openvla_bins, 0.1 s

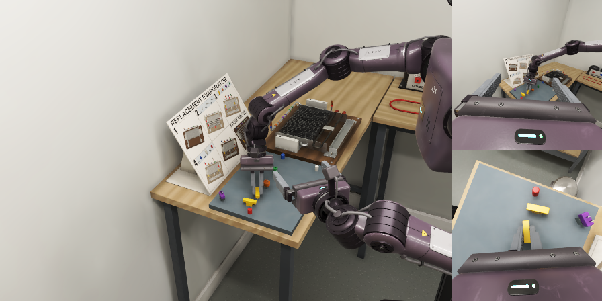R 108 136 1588, 3 99 14, -100 2 6, 13. L 172 48 1064, -29 -46 84, 96 -19 23, 110. Base. Camera 1045, -5 -83 -56

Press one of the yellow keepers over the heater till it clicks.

128 122 124 128 129 130 0 128 128 128 128 128 128 255 128 128 128
